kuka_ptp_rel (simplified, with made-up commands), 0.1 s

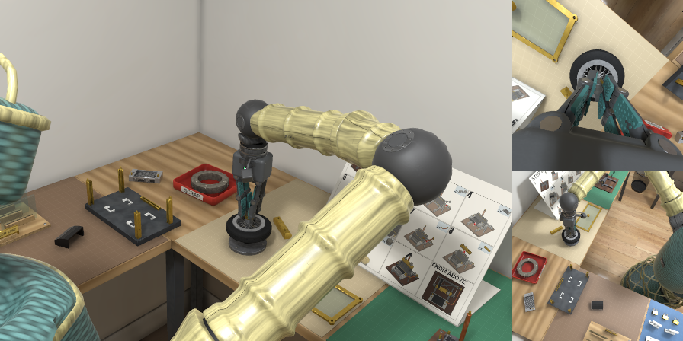R joints 135 39 48 103 121 75 59, 732 -212 108, 0 0 -100, 23 97 0, 14. Torso joints 423. Camera -397 -453 820, 87 18 -47, 23 -97 6

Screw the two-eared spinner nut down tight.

GRIP(50.7)
